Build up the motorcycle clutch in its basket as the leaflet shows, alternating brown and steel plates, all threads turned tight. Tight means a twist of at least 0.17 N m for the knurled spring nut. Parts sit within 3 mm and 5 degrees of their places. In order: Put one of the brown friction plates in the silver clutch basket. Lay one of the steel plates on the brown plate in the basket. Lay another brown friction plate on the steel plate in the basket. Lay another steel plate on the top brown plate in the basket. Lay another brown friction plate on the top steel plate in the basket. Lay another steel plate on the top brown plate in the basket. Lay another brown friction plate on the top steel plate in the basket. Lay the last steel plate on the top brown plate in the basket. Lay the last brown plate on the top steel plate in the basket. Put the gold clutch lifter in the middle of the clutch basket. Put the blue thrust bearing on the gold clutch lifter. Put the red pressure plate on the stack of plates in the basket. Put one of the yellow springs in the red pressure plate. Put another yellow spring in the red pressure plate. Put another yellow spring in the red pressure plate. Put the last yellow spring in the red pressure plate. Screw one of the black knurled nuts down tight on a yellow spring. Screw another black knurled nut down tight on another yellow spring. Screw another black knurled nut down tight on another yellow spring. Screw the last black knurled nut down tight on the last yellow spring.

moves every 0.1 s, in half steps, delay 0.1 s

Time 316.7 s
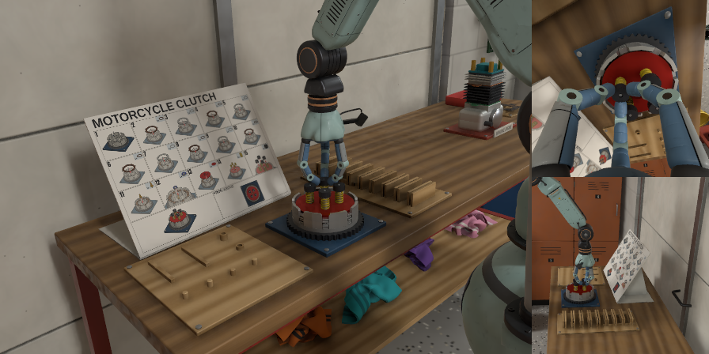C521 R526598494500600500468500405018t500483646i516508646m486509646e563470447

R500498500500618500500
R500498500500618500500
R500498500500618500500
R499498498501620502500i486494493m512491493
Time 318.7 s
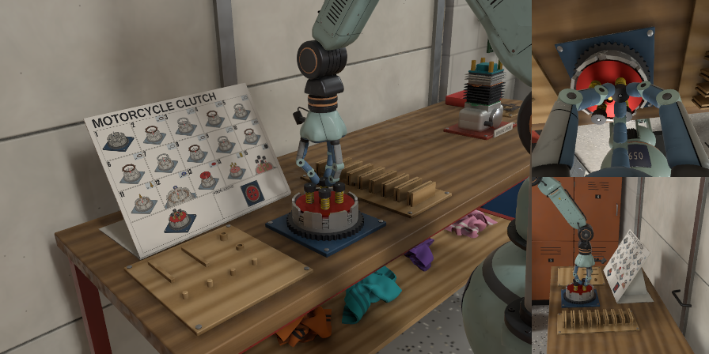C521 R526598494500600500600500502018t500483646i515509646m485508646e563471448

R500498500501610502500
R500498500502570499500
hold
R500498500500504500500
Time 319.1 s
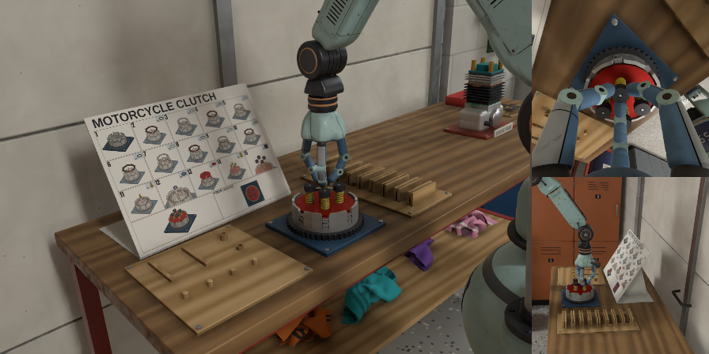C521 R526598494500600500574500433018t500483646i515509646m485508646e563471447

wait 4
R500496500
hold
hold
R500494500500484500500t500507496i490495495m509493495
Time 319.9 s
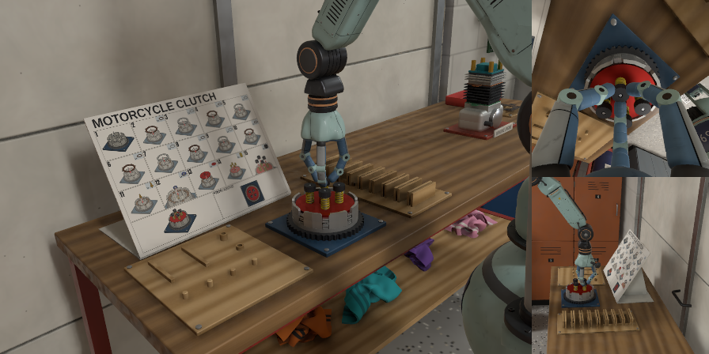C521 R526598494500600500574500432018t500483646i515509646m485508646e563470447

R500490500500462500500t500503499i497498499m503498499
R500488500500430500500t500499500i501500500m499501500
R500488500500398500500t500498500i503500500m499502500
R500496500500386500500
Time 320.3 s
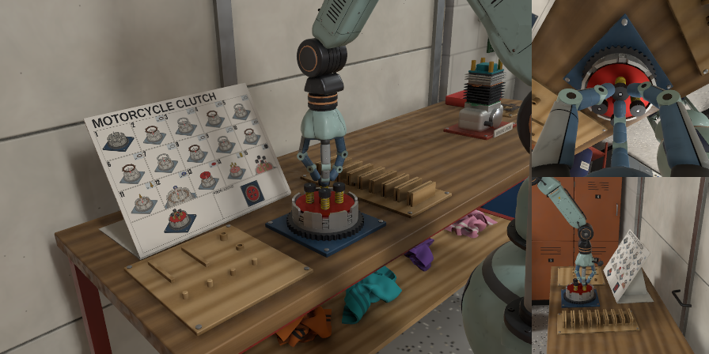C521 R526597494500600500590500457019t500483646i515510646m485508646e563470447

R500500500500384500500m498502500
R500500500500382500500t500498500m498501500
R500500500499380498500
R500500500499380498500
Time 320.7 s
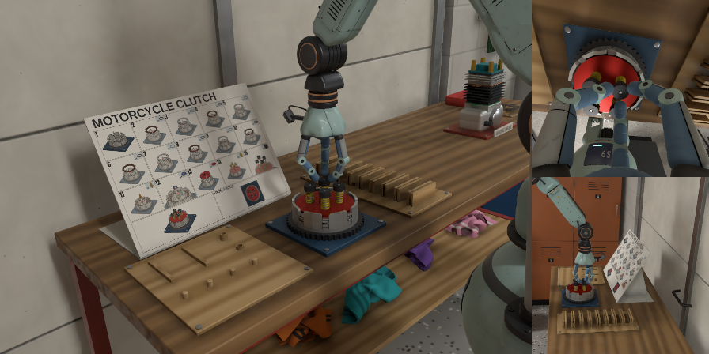C521 R526596494500600500595500532023t500481646i517510646m483510646e563469446

R500500500500382500500t500499501
R500500500500382500500
R500500500500384500500
R500500500500382500500
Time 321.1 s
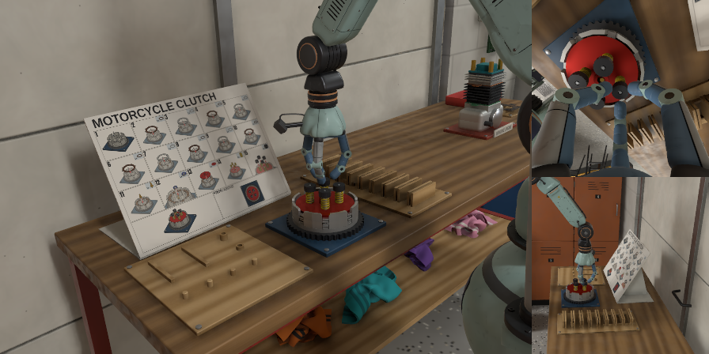C521 R526596494500600500524500597025t500479647i518510646m482510646e563470446

R500500500499382498500
R500500500499382498500
R500500500500382500500i501501500
R500500500500382500500
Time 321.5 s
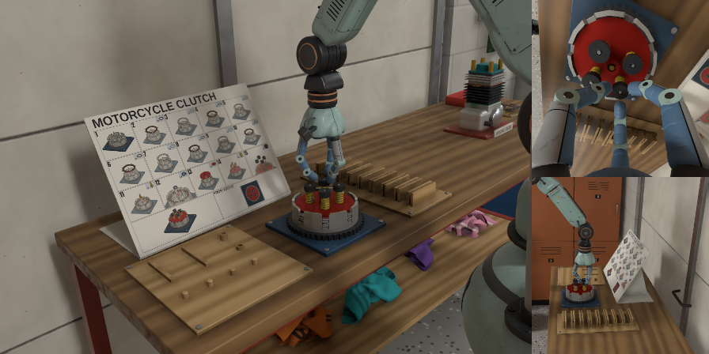C521 R526596494500600500439500579025t500479647i518510646m482510646e563470446

R500500500500382500500
R500500500499380498500
R500500500499382498500
R500500500500384500500
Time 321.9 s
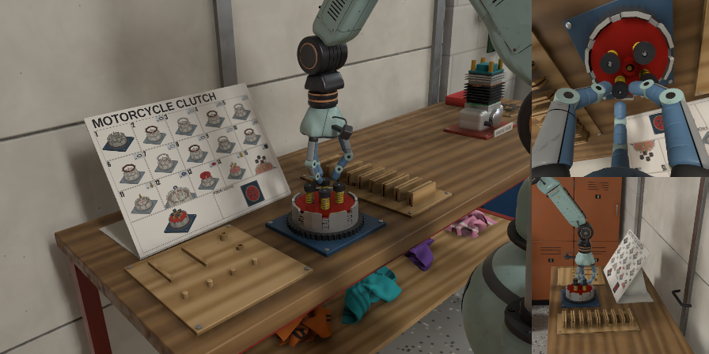C521 R526596494500600500400500501026t500479647i519511646m482510646e563470446

R500500500500382500500
R500500500500380500500
R500502500500382500500
R500504500500382500500
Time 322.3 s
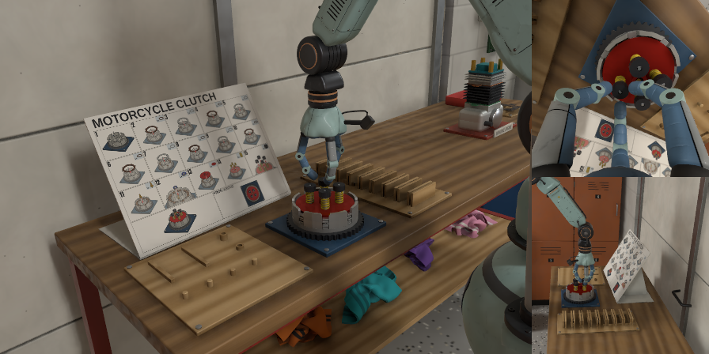C521 R526596494500600500436500423026t500479647i519511646m482510646e563470447

R500506500500382500500
R500506500502384499500
R500506500502392499500
R500504500500430500500
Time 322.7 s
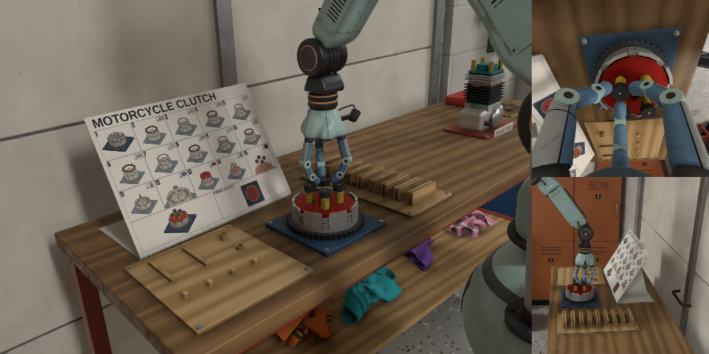C521 R526597494500600500509500400026t500479647i519511646m482510646e563470447

hold
hold
R500498500500500500500
hold
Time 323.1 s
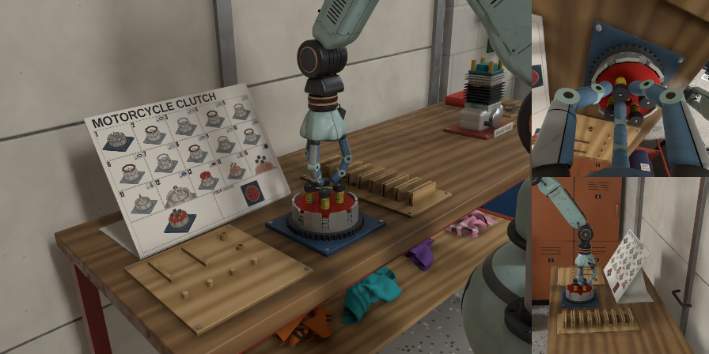C521 R526598494500600500549500413026t500479647i519511646m482510646e563470447

R500500500t500506500i495497500m505497500
Ri491495500m508495500
Rt500506500m504498500
Rt500504498i496498498m504498498
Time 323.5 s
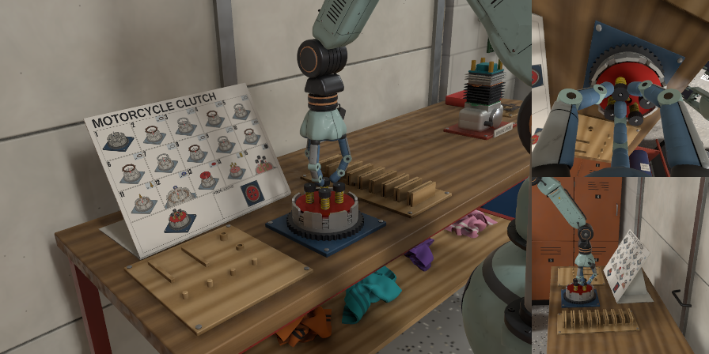C521 R526597494500600500549500413020t500482647i516509647m484509647e563470447

Rt500512493i487492491m514492491
Rt500519489i478487484m523487484
R499500498500502500500i479488486m522488486
R499500498500514500500
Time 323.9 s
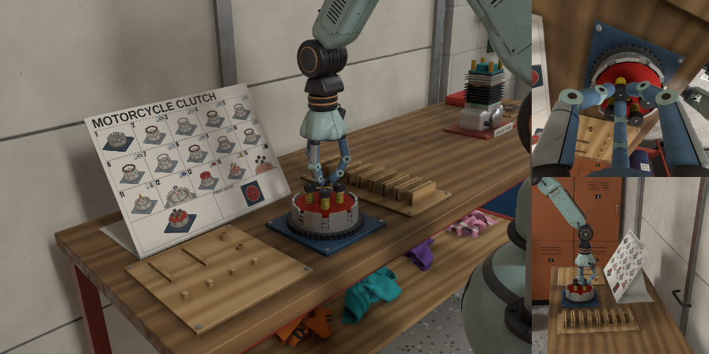C521 R526598494500600500549500413017t500483646i515508646m486508646e563470447

R500498500500532500500i478488486m521488486
R500498500500564500500t500520489i476488484m523486484
R499500498500596500500m523485484
R499500498500610500500t500518491i477491486m520485486
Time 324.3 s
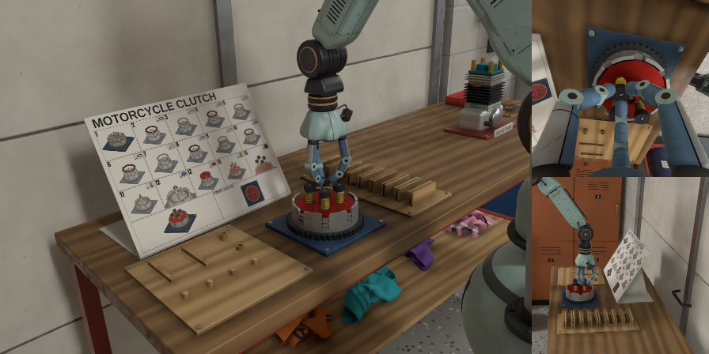C521 R526598494500600500524500403017t500484646i515507646m487509646e563470447

R499498498500612500500t500520490i474490484m522484484
R499498498500612500500
R499500498500612500500
R500500500500610500500
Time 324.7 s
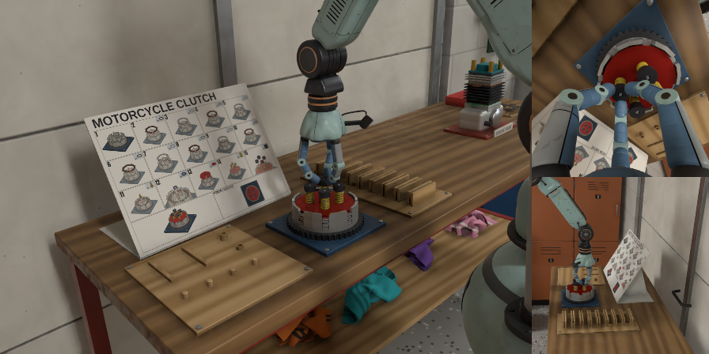C521 R526598494500600500453500412017t500483646i515507646m486509646e563470447

R498500501501610502500
R497500499501612502500
R497498499500614500500
R498500501500614500500
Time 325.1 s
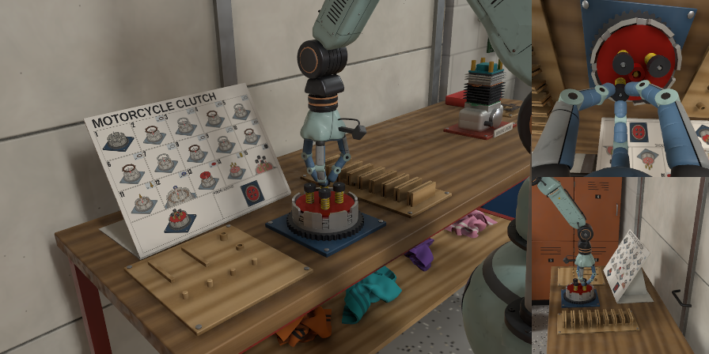C521 R526598494500600501401500486017t500483646i515507646m486508646e563470447

R498500501501608502500
R498500501501596502500t500520489i474491484m522484484
R498500501500580500500
R498500501500572500500
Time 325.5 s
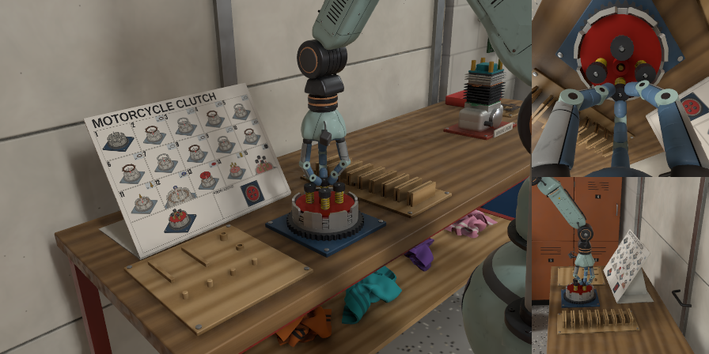C521 R526598494500600501421500561017t500483646i515507646m486508646e563470447

R498500501501572502500
R500500500501572502500
R500500500500572500500
R498500501500574500500i474493484m522482484
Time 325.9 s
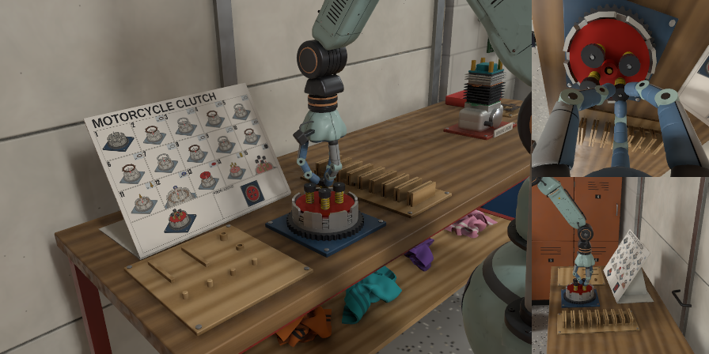C521 R526598494500600501465499594016t500484646i515506646m486509646e563470447

R498500501500570500500
R500500500501552502500i472496484m520479484
R500500500500480500500
Ri472498485m519477484
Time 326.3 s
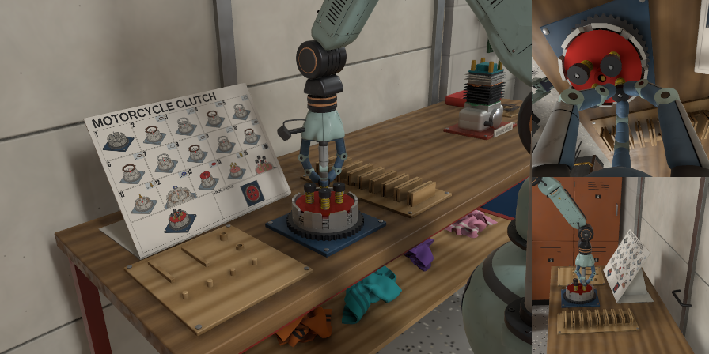C521 R526598494500600500512500599016t500484646i516504645m488511646e563470447

hold
hold
hold
R502500499500510500500
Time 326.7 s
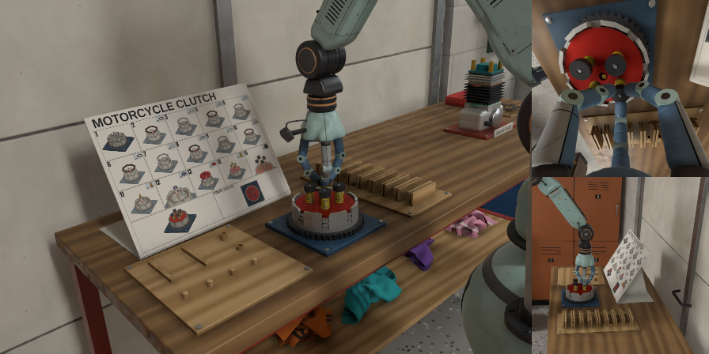C521 R525598494500600500495500600016t500484646i514506645m485509646e562471447

R502500499500520500500
R502500499500524500500
R503500501500524500500i473497485m521478482
R503500501500518500500
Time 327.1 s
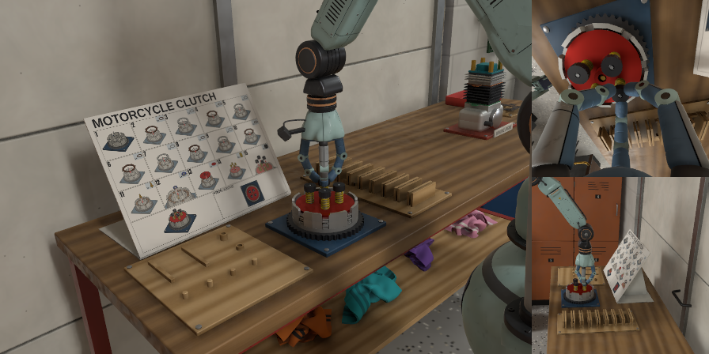C521 R525598494500600500506500600016t500484646i514506645m486510646e562470447

R502500499500514500500t500518490i472499485m520477482
R500500500500500500500
hold
hold
